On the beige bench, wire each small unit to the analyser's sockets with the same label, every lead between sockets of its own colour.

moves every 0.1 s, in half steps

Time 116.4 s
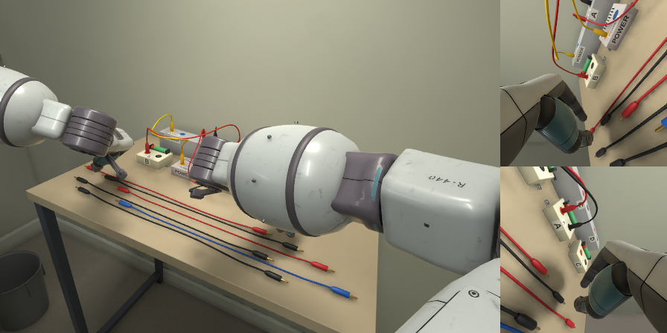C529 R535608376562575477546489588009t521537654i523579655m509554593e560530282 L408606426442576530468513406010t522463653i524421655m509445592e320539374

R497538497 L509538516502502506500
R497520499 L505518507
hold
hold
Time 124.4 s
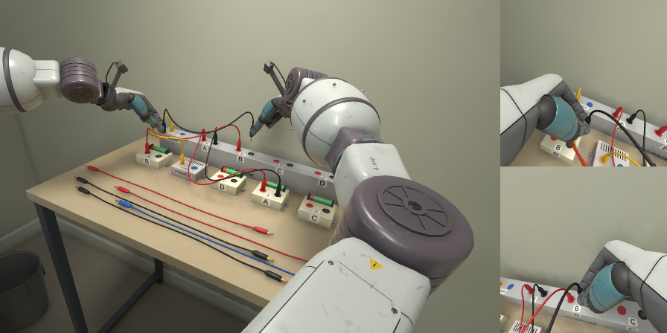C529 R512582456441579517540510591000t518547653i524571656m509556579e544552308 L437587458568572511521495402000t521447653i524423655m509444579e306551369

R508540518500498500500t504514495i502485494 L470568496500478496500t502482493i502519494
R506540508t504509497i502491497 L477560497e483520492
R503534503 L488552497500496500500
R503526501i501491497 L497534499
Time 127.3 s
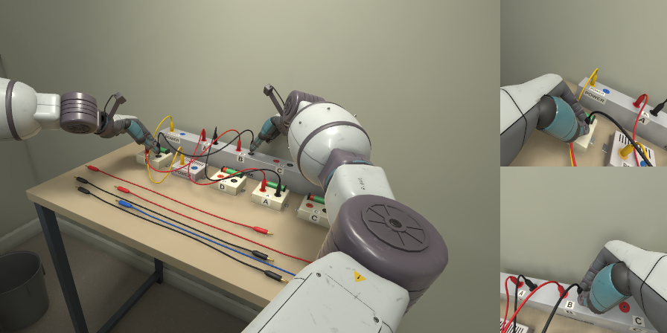C529 R513595458441579517540510591000t518547653i524571655m509556579e543560310 L433604458567572518529496404000t519447653i524424655m509444578e303559369

R500518504 L505510498497466499500e530500518
R502524504e500506500 L509512496499456498500e539498524
R502528504 L509512496499454498500e548500525
R502524504 L509508496499454498500e555498526
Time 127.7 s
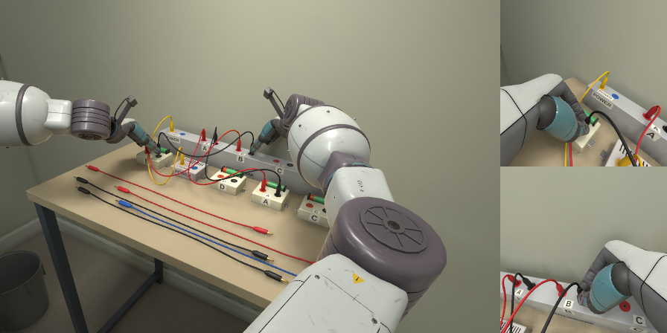C529 R514597458441579517540510591000t518547653i524571655m509556579e543561310 L434604458561571535554495416000t519447653i524424655m509444578e310559372

R501532502 L508512494498458501500
R499536503 L507516497498472501500
R499538503t504518494i503481493 L504522498
R499538503 L503528501
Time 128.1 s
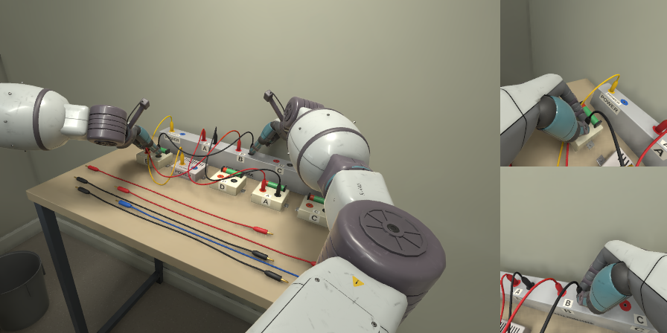C529 R514599458441579518540509591000t520547653i524570655m509556579e543562310 L434605457553571546569495428000t520447653i524424655m509444579e318559376

R500536504 L502534504
R500522504 L504540505
R499506503 L505542507
R497506503
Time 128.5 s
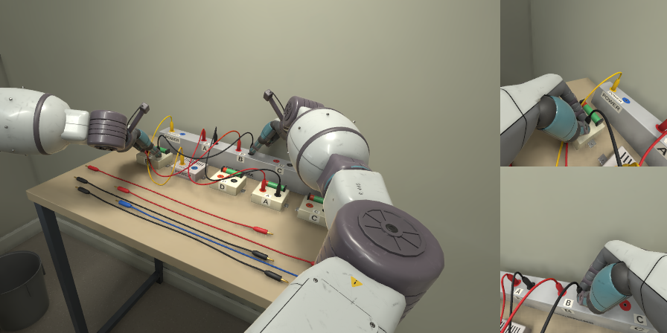C529 R514598458441579517540510591000t519548652i524571655m509556579e543562310 L434607457553570548570496429000t521447653i524424655m509444579e318561376

hold
R500508504 L505522507e508496503
L504508505
L504506505
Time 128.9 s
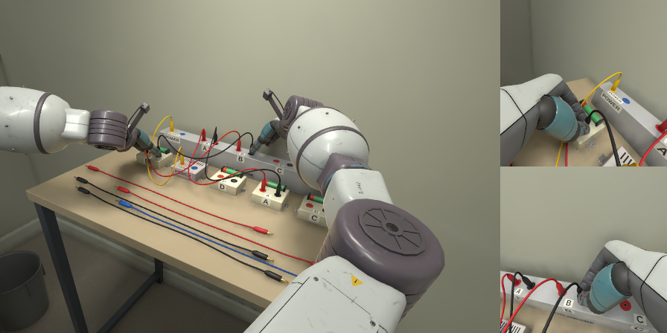C529 R513598458441579517540510591000t518547653i524571655m509556579e543562310 L434607457552571547570496429000t520447653i524424655m509444579e318560376

hold
hold
Rt503509498i502490497 Lt504485494i503517494m500501501
Rt500499500i500499500 Lt503497498i502509497m500502504
Ri500501500 Lt502511500i500500499m499500508
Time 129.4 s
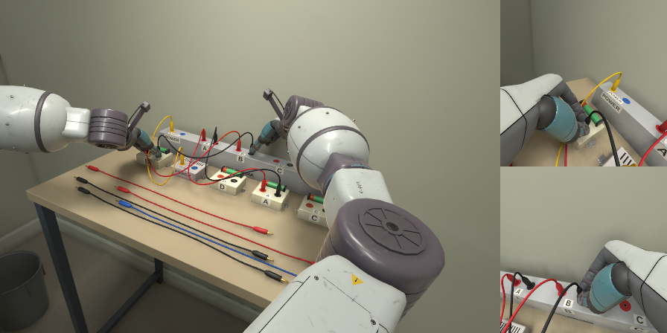C529 R514598458441579517540510591000t518546653i524572656m509556579e543562310 L434607457552571547570495429000t520449653i524424655m509445581e318560376

Lt501515501i499497500m499501508
Rt500500499i500501500 Lt502516501
Rt500499500 Lt501509501i499497501m500500503
Rt500495500i499505500m500500501 Lt500503500m500500503
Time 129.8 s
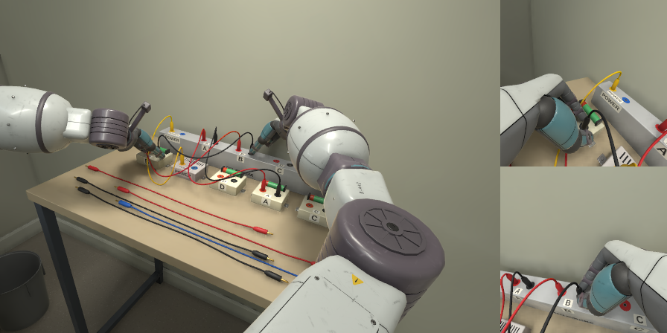C529 R514599458441579517540510591000t518545653i524573656m509556579e543562310 L435607457552571547570495429011t522464653i523420655m508446588e318560376

Rt502491500i499509499m500500502 Lt500499500
Ri499507499m500499509 Lm500500503
Rt502496500i499503499m500499506 Lt500499500m500499503
Rm500499509 Lm500499504
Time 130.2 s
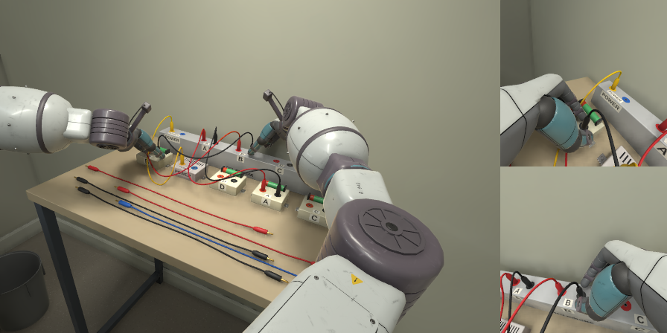C529 R514599458441579517540510591010t520537653i523580655m509555586e543562310 L435608457552571547570495429010t522463653i523420655m508446592e318560376

Ri500499500m500500506 Li500501499
R504496500m500500506 L497498499m500500503
R512486497 L491488493
R521470493 L479474483m500500501
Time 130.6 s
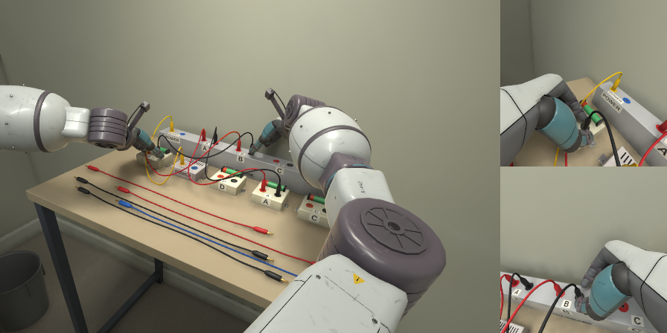C529 R515597458441579517540510591010t521537653i523579655m509554592e543562310 L434606456552572546570495429009t522463653i523421654m508446595e317559376

R532454488 L468458472i499500500
R544434485e508468492 L458442464m500500499e453474477
R556418482e507458491 L449428457m500500498e444468472
R543416464497498488500e518446477 L448420461498506512500e451462467
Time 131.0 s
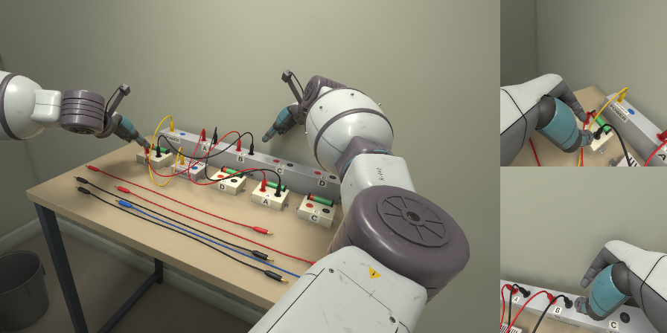C529 R525583455442580517540510591010t521537653i523579655m509554592e545556308 L424593448552571546570495429009t522463653i523421655m508445594e308555371

R515428435492498473500e536432452 L453422477496516530500e468454477
R487446410488500462500e546422434 L461428491493524544500
R473464392488500457500e546424425 L463438496492526552500i500500501
R466482386487500455500e539434429 L464452498492526552500
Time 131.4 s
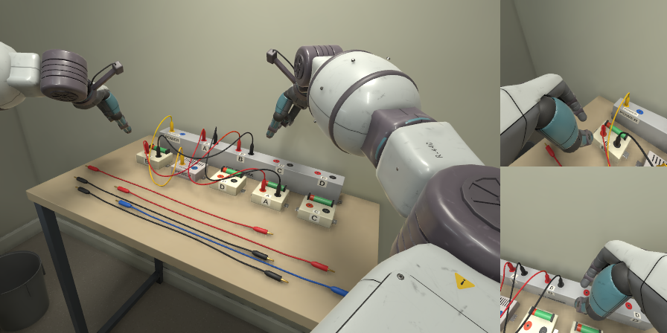C529 R523573435466593511542505591010t521537653i523579655m509554592e554541295 L415580446534587535556512418009t521463653i523421655m508445593e303545367

R465494384485500456500e528438435 L465460500494526551500
R465508384485500456500e521444443 L462474499494526551500
R466512388485500456500e515452450 L464482498494526551500i500500499
R470520391483500457500e506458465 L465492494494526551500
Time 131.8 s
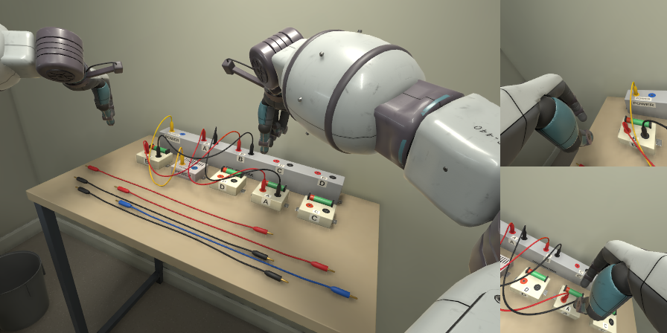C529 R518574410497600503543499590010t521537653i523579655m509554592e559529282 L406575445505596528532524408009t521463653i523422655m508445593e303538365

R472532396483500457500e500460474 L466504493493526549500
R474540406483500457500e494462485 L467516495493526549500
R476550415484500454500e489474500 L471530493494526551500
R479560426484500454500e482476514 L474544491494526551500
